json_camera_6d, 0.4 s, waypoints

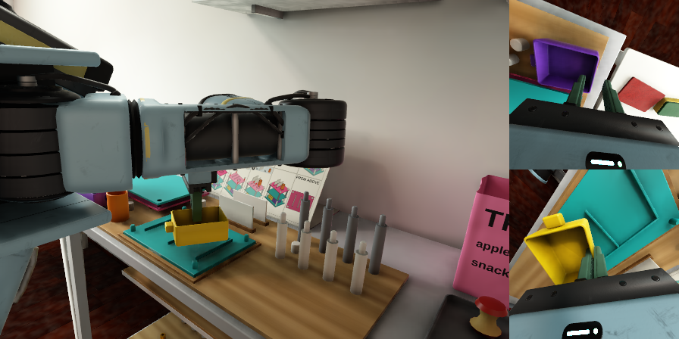R -131 103 774, -3 96 29, -33 -28 90, 2. L -508 10 1030, -4 95 30, -83 -20 53, 32. Base. Camera 417, 5 -96 -29
{"right": {"position": [-0.131, 0.103, 0.774], "rotation": [-0.945, 0.069, -0.320, -0.326, -0.281, 0.902], "gripper": 0.002}, "left": {"position": [-0.508, 0.010, 1.030], "rotation": [-0.562, 0.223, -0.796, -0.826, -0.200, 0.527], "gripper": 0.032}, "base": [0.000, 0.000, 0.000]}

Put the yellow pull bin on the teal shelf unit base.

{"right": {"position": [-0.217, 0.085, 0.836], "rotation": [-0.689, 0.197, -0.697, -0.724, -0.222, 0.653], "gripper": 0.000}, "left": {"position": [-0.509, 0.010, 1.030], "rotation": [-0.570, 0.220, -0.792, -0.821, -0.202, 0.535], "gripper": 0.032}, "base": [0.000, 0.000, 0.000]}
